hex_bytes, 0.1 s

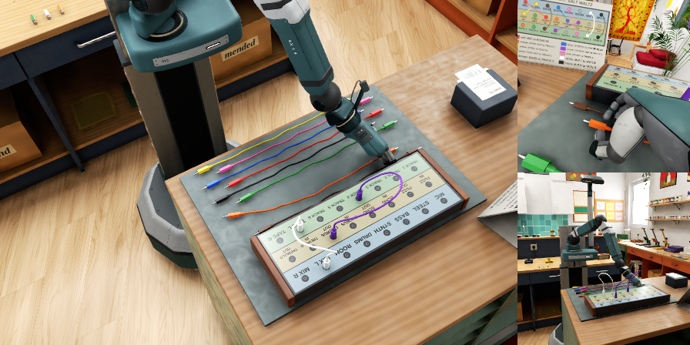R 248 1132 853, 48 85 22, 42 0 -91, 12, tips 17 28 107, 18 66 108, 6 44 74. Base. Camera 1147, -6 81 58, 100 7 0

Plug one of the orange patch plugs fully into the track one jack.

7F37FA820800800800DF9800800800800800800800800800800800800
